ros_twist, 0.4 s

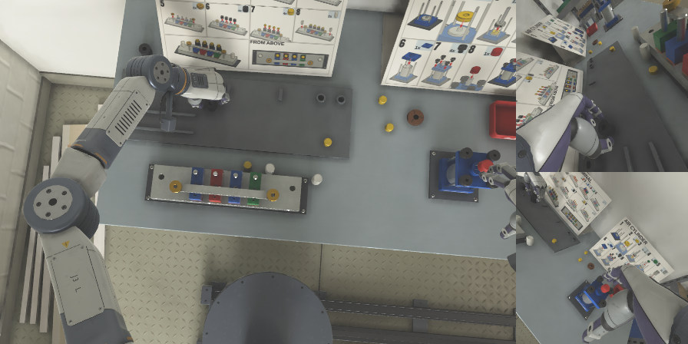R 439 -374 233, 0 0 -100, 95 30 0, 96, tips 15 -12 123, 21 106 124, 4 106 125, -13 107 122, -28 104 102. L 648 215 36, -1 1 -100, -26 97 1, 22, tips 15 -21 124, 15 -72 126, 7 -43 74, -10 -40 66, -21 -39 59. Camera 325 86 1078, 16 0 -99, 9 -100 1

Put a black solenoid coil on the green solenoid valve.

right_twist: {linear: {x: 0.000, y: 0.000, z: 0.000}, angular: {x: 0.00, y: 0.00, z: 0.00}}
right_gripper: {position: 0.096}
right_thumb: {thumb_x: 0.000, thumb_y: 0.000, thumb_z: 0.000}
right_index: {index_x: 0.000, index_y: 0.000, index_z: 0.000}
right_middle: {middle_x: 0.000, middle_y: 0.000, middle_z: 0.000}
right_ring: {ring_x: 0.000, ring_y: 0.000, ring_z: 0.000}
right_little: {little_x: 0.000, little_y: 0.000, little_z: 0.000}
left_twist: {linear: {x: 0.001, y: 0.000, z: -0.002}, angular: {x: 0.00, y: 0.00, z: 0.00}}
left_gripper: {position: 0.000}
left_thumb: {thumb_x: 0.001, thumb_y: -0.003, thumb_z: 0.000}
left_index: {index_x: 0.001, index_y: 0.012, index_z: -0.002}
left_middle: {middle_x: 0.000, middle_y: 0.000, middle_z: 0.000}
left_ring: {ring_x: 0.000, ring_y: 0.000, ring_z: 0.000}
left_little: {little_x: 0.000, little_y: 0.000, little_z: 0.000}
